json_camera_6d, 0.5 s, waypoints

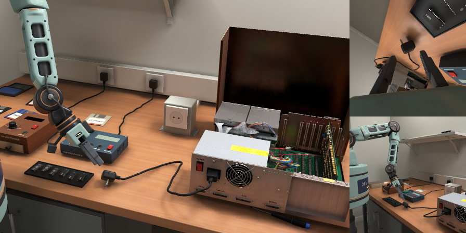R -222 137 1062, 58 79 19, -41 9 91, 52. Camera 646, 4 -91 -42
{"arm": {"position": [-0.222, 0.137, 1.062], "rotation": [-0.704, 0.602, -0.377, -0.412, 0.085, 0.907], "gripper": 0.052}}

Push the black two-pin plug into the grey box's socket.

{"arm": {"position": [-0.191, 0.181, 1.073], "rotation": [-0.704, 0.602, -0.377, -0.413, 0.085, 0.907], "gripper": 0.049}}
